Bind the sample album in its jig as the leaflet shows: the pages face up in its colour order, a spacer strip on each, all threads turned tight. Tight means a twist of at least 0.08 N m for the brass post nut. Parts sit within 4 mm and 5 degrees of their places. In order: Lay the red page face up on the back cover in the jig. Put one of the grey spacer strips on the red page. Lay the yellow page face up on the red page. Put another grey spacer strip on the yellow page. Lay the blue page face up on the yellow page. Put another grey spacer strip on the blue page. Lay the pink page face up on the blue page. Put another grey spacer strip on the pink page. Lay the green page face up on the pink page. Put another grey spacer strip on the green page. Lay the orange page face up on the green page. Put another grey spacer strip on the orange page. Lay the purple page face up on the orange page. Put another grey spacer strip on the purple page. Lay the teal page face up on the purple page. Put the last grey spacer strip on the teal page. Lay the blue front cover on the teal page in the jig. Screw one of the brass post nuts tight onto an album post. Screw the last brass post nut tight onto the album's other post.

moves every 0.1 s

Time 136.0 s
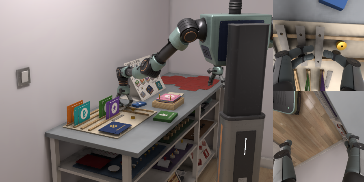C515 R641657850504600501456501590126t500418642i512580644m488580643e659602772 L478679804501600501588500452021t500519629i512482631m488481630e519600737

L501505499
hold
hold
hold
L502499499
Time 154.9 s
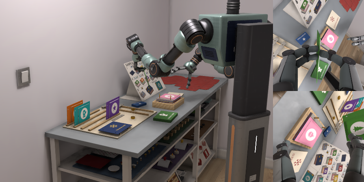C515 R572641834435574481430433476126t500415640i512584641m488584641e648612776 L511620817530586541594466503000t500510629i512493630m488493630e532600730

R491492492502484512500 L542505519501490483500
R492491493502484512500 L541509518501490483500
R493492494502486511500 L540512517501490483500
R494493495502489508500 L540517517500490483500
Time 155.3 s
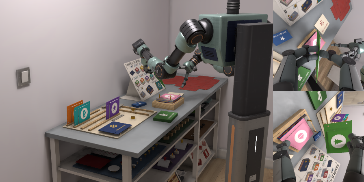C515 R567637831429562467452423458126t500415640i512584641m488584641e647609780 L530623826545576548580442518000t500510629i512493630m488493630e541603731

R496495496502492506500 L540520516500491483500
R498497497501496503500 L533518513500493486500
L525515508500494489500
L514508504500496494500
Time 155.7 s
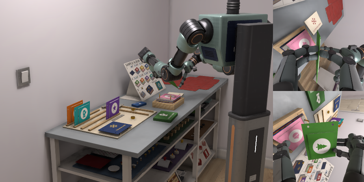C515 R566636830428559463460421453126t500415640i512584641m488584641e646608782 L544630832553567552565428525000t500510629i512493630m488493631e548606731

hold
hold
hold
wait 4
R500499498 L499499499
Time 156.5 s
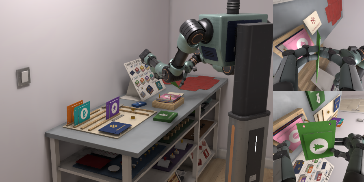C515 R566636830428559463459421454126t500415640i512584641m488584641e646608782 L546632833554565553562426527000t500510629i512493630m488493631e549607731

hold
hold
Lt500495498i500505497m500505496
hold
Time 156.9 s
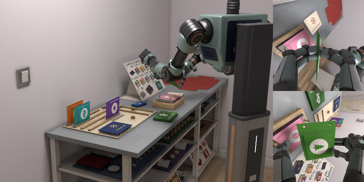C515 R566636830428559463459421454126t500415640i512584641m488584641e646608782 L545632833554565553562426527000t500510629i512493630m488493630e549606731

R498501498501500499500t500507504i500495503m500494503
R495504495502500497500
R491506493504500496500m500495503
R489508491505500494500t500503502i500496503m500497502
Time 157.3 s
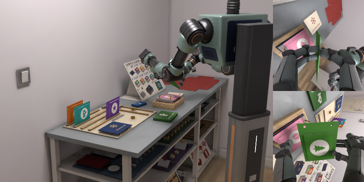C515 R564638828430562464457424452126t500421643i512580643m488579643e644608780 L545632833554565553562426527000t500510629i512493630m488493630e549606731

R489508491505501494500t500502501i500496502m500497502
R491507492504501495500t500502501i500495502m500496502
R495504495503500497500t500503501i500494502m500496502
R498501498t500503501i500497502m500496502
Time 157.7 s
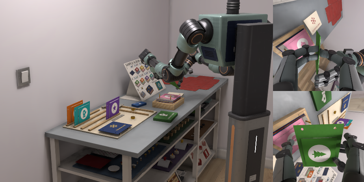C515 R560641826435569468452430448126t500424645i512575645m488576645e640609776 L545632833554565553562426527000t500510629i512493630m488493630e549606731

Rt500503501i500493501m500497501
Rt500503500m500494500
Rt500505500
Ri500496500m500495500
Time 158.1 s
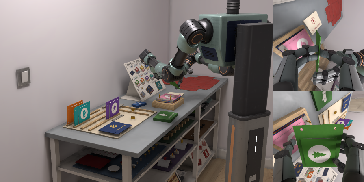C515 R560642826435569469451430447124t500428646i512568647m488570647e640609776 L545632833554565553562426527000t500510630i512493630m488493630e549606731

Rt500504500i500495500m500495500
Rt500503500m500494500
Rt500499500i500501500m500495500
Rt500503501i500498501m500498501
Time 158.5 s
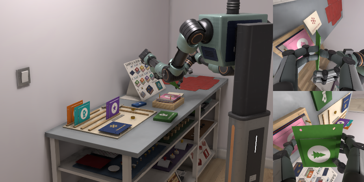C515 R560641826435569469451430447117t500431645i512565646m488565646e640609776 L545632833554565553562426527000t500510630i512493630m488493630e549606731

Rt500508503i500494502m500496502
Rt500513503i500490502m500492502 Lt500495497m500504498
Rm500491502
Rt500512502i500490501m500490502
Rt500512502
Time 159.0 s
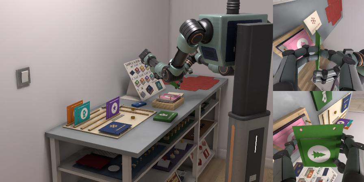C515 R560642826435569469451430447115t500432646i512564647m488564647e640609776 L545632833554565553562426527000t500510630i512493630m488493630e549606731

Lt500497498i500502498m500502499
L500498498t500499500i500501500m500500499
R504503502500502499500 Lt500502500i500499500m500498500
R510510508500504497500 L500497498t500503500i500497500m500497500
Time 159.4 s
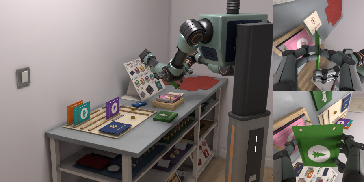C515 R560642826435569469451431448114t500432646i512564647m488564647e640609776 L545632833554565553562426527001t500510630i512492631m488492630e549606731

R513513511499508495500 L497494495t500505499i500496499m500496500
R511509510498512492500 L493489491t500508500i500491500m500492500
R508504507498515490500 L484487482499501501500i500492500m500492500
R507502506498517489500 L473487471498503503500i500494500m500493501
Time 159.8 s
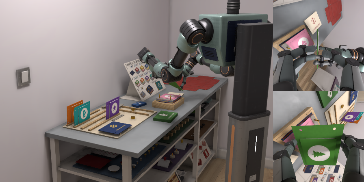C515 R565647831438575477436435458114t500432646i512563647m488564647e641610776 L542629829554565553562427527016t500518630i512485630m488485630e546607729

R507502506498517489500 L466493463497505505500t500502500i500497500
R507503506497517489500 L462501460497506507500
R507504506497516489500 L461506459496507508500
R508503507498516489500 L461507458496507509500
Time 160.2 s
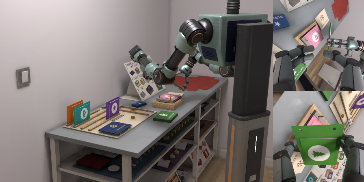C515 R567648834446583487421444476114t500432646i512563647m488564647e640610774 L528628816552571547569433526020t500520630i512482630m488482631e535608720

R507502507498516489500 L462506459496507509500
R508503507498517489500 L461508457495507509500
R507503506498517489500 L462507458495507509500
R508503507498516489500 L462507458495507509500
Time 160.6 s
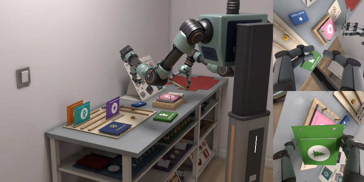C515 R570650837457590496410457498114t500432646i512563647m488564647e637609773 L512632798546580537580444522021t500520630i512482630m488482631e524607710

R508503507498516489500 L463507459496507509500
R507503507498516490500 L462508459496507509500
R507503507497517489500 L461507458495507509500
R507502508497516489500 L463506459495506509500
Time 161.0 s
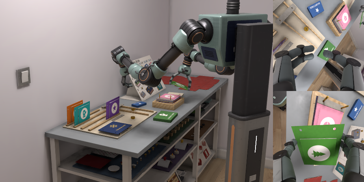C515 R574652841473596501407474525114t500432646i512563647m488564647e633606774 L493636779538589527589457516021t500520630i512482630m488482631e515604700

R508503508498516489500 L463507459495506509500
R508504508498516489500 L463508459496507509500
R508503507498517489500 L462508459496507509500
R508503507498516490500 L463511459495507509500
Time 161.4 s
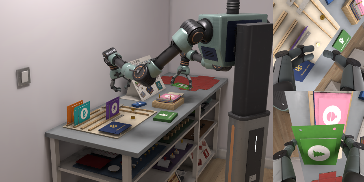C515 R577654845490599501412490547114t500432646i512563647m488564647e630601779 L476639761528594518595470509021t500520630i512482630m488482631e508600689

R507502506498513492500 L464514460495506509500
R506501505499509494500 L465517460496506509500
R504500503500506496500 L466521461496506509500
L466525462496506509500
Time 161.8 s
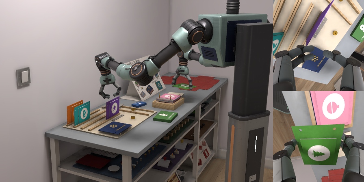C515 R579655847499600500419499559114t500432646i512563647m488564647e628597783 L462646747519598511598481503021t500520630i512482630m488482631e505596681

L469528465496506508500
L469531466496506508500
L470533467497505508500
L471533468497505508500
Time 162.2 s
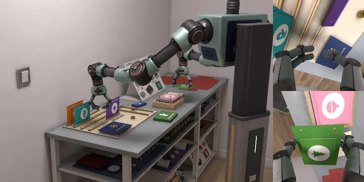C515 R579655847500600501420499560114t500432646i512563647m488564647e628596783 L446661730508600504600492494021t500520630i512482630m488482631e504595679

L476528472497505507500
L482522478497504505500
L489513486498502504500
L496505494
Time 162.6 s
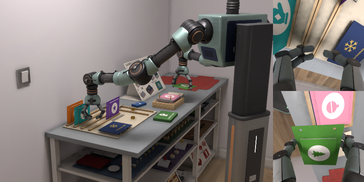C515 R579655847500600501420499560114t500432646i512563647m488564647e628596783 L437671721501600500599499489021t500520630i512482630m488482631e504595681

L500500498500500501500
R502499499
hold
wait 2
R502499500 L503498500
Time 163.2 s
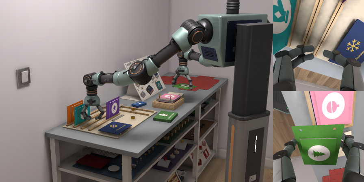C515 R579655847500600501420499560114t500432646i512563647m488564647e628597783 L437671721500600500599500489021t500520630i512482630m488482631e504595681

Rm500492501
hold
hold
B500500502
